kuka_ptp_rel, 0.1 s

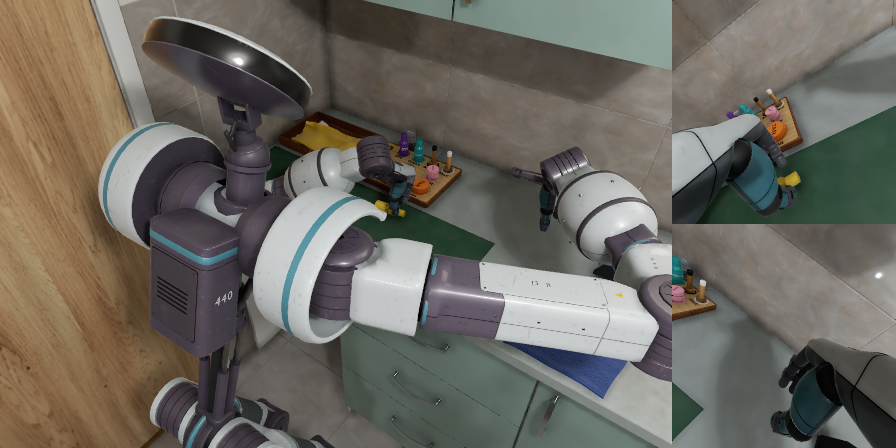R joints 102 71 -89 110 -120 56 -136, 716 -371 112, 0 0 -100, 100 7 0, 40, tips 21 28 153, 30 88 154, 6 88 155. L joints 58 23 -50 120 14 -105 59, 629 6 49, 0 0 -100, -100 -8 0, 18, tips 21 -31 153, 23 -85 154, 9 -54 93. Torso joints 502. Base. Camera -392 -560 1004, 59 46 -66, 58 -81 -5

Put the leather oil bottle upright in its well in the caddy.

R: GRIP(40.1)
L: PTP_REL {A1 -0.34, A2 0.08, A3 -0.15, A4 -0.17, A5 -0.29, A6 0.46, A7 0.05}
L: GRIP(18.4)
